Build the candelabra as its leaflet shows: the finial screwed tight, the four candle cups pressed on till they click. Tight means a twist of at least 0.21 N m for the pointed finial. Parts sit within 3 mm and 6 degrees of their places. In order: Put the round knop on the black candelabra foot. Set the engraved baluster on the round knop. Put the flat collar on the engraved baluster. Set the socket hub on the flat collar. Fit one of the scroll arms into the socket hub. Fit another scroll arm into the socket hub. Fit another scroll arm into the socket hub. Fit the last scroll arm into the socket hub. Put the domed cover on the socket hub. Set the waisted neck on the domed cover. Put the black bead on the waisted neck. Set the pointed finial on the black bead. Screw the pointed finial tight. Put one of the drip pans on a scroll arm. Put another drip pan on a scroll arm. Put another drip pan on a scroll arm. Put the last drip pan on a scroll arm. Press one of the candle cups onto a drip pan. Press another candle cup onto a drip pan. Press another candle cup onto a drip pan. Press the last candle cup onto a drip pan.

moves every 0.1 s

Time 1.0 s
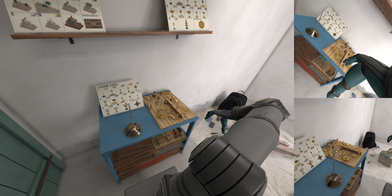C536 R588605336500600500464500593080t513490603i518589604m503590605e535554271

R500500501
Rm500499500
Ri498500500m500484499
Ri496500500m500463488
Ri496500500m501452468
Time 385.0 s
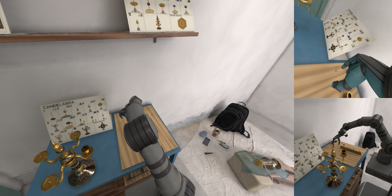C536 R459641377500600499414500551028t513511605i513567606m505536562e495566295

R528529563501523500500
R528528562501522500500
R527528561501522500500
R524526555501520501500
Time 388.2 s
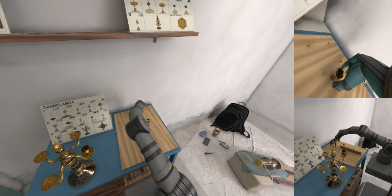C536 R469666409500600500442500581028t513511605i513567606m505536562e490590316

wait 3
R500500500
hold
Rt500503500i500497500
Rt500505500i500495500
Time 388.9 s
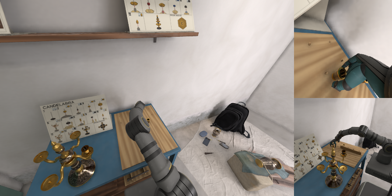C536 R469668409500600500442500581028t513511605i513567606m505536562e490591317

Ri500495500
Rt500505500i500494500
Rt500505500i500494500
Rt500505500i500494500
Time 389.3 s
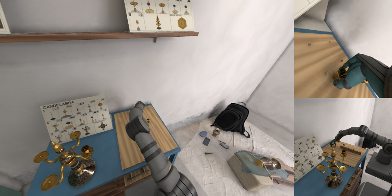C536 R469668409500600500442500581018t513517605i513560606m505536562e490591317

Rt500505500i500494500
Rt499505500i500494500
Rt500505499i501494499
Rt501515496i502485495m500500498
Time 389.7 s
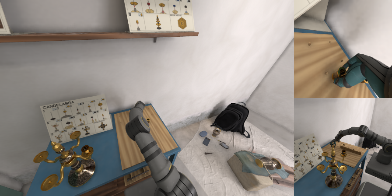C536 R469668409500600500442500581014t513520605i513557606m506536562e490591317

Rt502524491i504476490m500500497
Rt502527490i504474489
R500496499t503528490i505474489m500500497
R494480493499497500500m500500497
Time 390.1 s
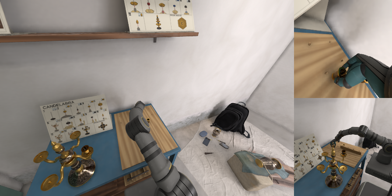C536 R469668408500600500442500581012t513521604i514555605m506536559e490591317

R487462485499494500500
R475453472500488500500m500500497e494470474
R467454460500485500500e493467468
R459460452500482500500e493468465
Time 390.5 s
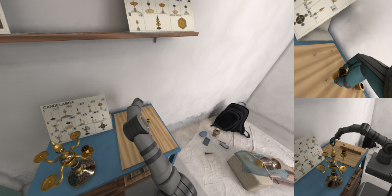C536 R463656402500600500434500575012t513521605i512555605m506537556e488583310

R457463449499481500500m500500498e496470465
R456464447499480500500e498473466
R455464447499479500500
R455464447500479500500
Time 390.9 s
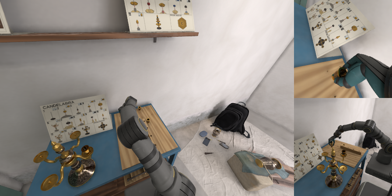C536 R449645386500600500421500561012t513521605i512555605m506537554e487574300

R455464447500479500500m500501499
R455464448500480500500
R455464448499480500500
R456465448499480500500
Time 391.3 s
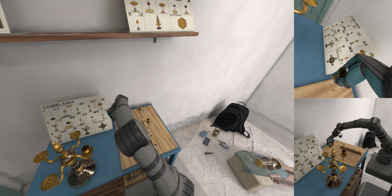C536 R435633371500600501409500541012t513521605i512555605m506537553e489567293

R456465448499480500500e499492480
R456465447499480500500
R456464448500480500500
R455464448500480501500
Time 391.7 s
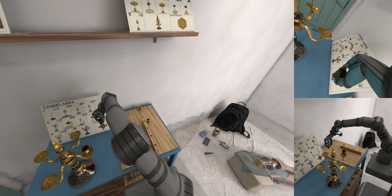C536 R421623355500600500402500521012t513521605i512555605m506538553e488565287

R456464448500480501500
R456465449499480501500
R458467451499481500500
R463476457499484500500
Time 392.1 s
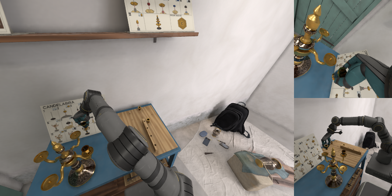C536 R407612339500600500400500500012t513521605i512555605m506538553e487566285

R470486464500488500500
R481494476
R490498487
hold
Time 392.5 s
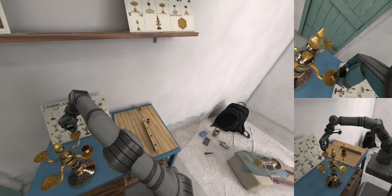C536 R400609330500600500401500490012t513521605i512555605m506538553e484568284

hold
hold
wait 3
R502499502
hold
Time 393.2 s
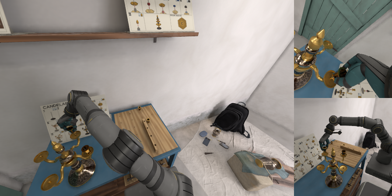C536 R399609330500600500401500490012t513521605i512555605m506538553e484568284

hold
hold
R501499501500499500500
hold
hold
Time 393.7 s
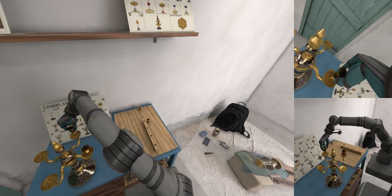C536 R399609330500600500401500489012t513521605i512555605m506538553e484568284

R501499500
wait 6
R501501501
R501504501e497502497
R501506501
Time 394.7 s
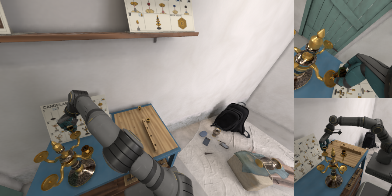C536 R399609330500600500401500489012t513521605i512555605m506538553e484568284

R501507500
R501507500
R500507500
R500506500
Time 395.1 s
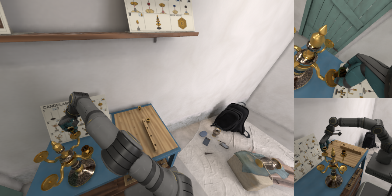C536 R399611330500600500401500489012t513521605i512555605m506538553e483568283

R501506501
R501505501
R501505501
R501505500
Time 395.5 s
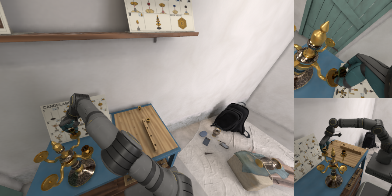C536 R399613330500600500401500489012t513521605i512555605m506538553e483568283

R501505500
R501505500
R501504501
R501504501
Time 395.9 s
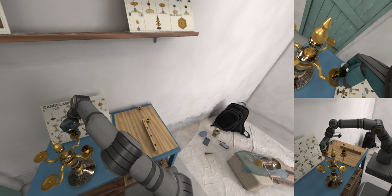C536 R399615330500600500401500489012t513521605i512555605m506538553e483568283

R501503501
R501504501
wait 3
R501499501
hold
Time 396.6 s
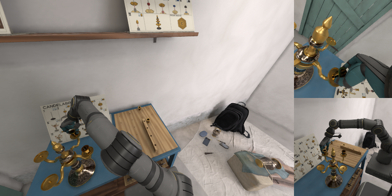C536 R399617329500600500401500490012t513521605i512555605m506538553e483569282

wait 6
Rt502523492i504478492
Rt500509498i501491498
Rt500499500i500501500
hold
Rt500498500i500501500
Rt500498500i500502500
Rt500495500i500505500m500500501
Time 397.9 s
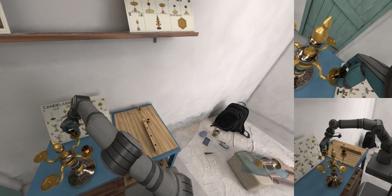C536 R399615330500600500401500489017t513518605i512558606m506538553e483568283

Rt500491500i500511500m500499505
Rt500493500i500509500m500498506
Ri500505500m500499506
Rt500499500m500500505
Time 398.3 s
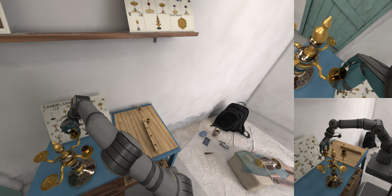C536 R399615330500600500401500489028t513511605i512567606m506536559e483568283

hold
R501497501
R506484503500502500500m499500501
R512468508500504500500
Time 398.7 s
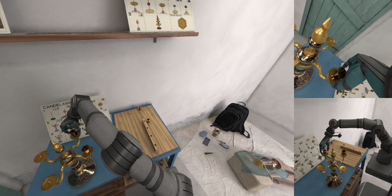C536 R400614330500600500401500490028t513511605i512567606m505536562e483568283

R528465517500508500500
R544473528500511500500
R557487535499514500500
R563497539499516500500
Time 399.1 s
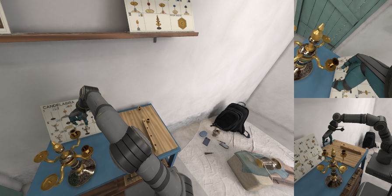C536 R412606338500600500400500501028t513511605i512567606m505536562e490563283

R564506540499516500500e528482496
R564513540500517500500e525486497
R563520539500517500500
R562524539500517499500
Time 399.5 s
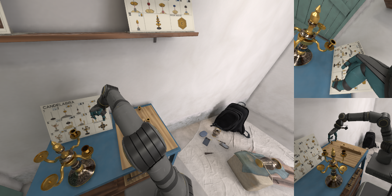C536 R431610350499600500402499519028t513511605i512567606m505536562e498558282

R560528538500516499500
R560531538500516499500
R558533537500516500500
R558535536500517500500
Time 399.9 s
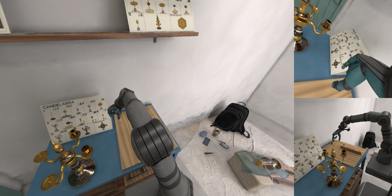C536 R449620361499600499407500536028t513511605i512567606m505536562e502558282

R558535536500517500500e500503512
R558536536500517499500
R558536536500517499500
R557536536500517499500
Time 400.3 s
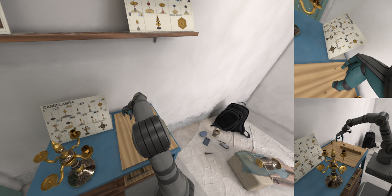C536 R467631371500600499415500552028t513511605i512567606m505536562e502559287

R558536536500517500500
R557536536500517500500
R558537536501517500500e494517532
R557537536501517500500
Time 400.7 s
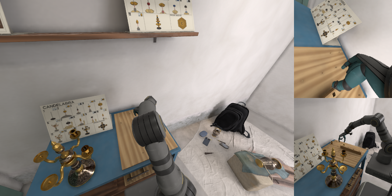C536 R484643382499600499425500567028t513511605i512567606m505536562e501563295

R556536535501516499500
R555534534500516499500
R549531530500514500500
R543527526500512500500
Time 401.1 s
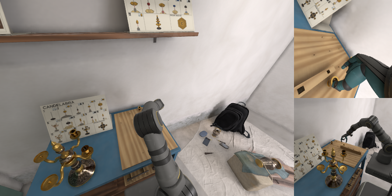C536 R500653392500600499437500578028t513511605i512567606m505536562e501570306

R529518518500508500500
R516510510501505500500
hold
R502501501
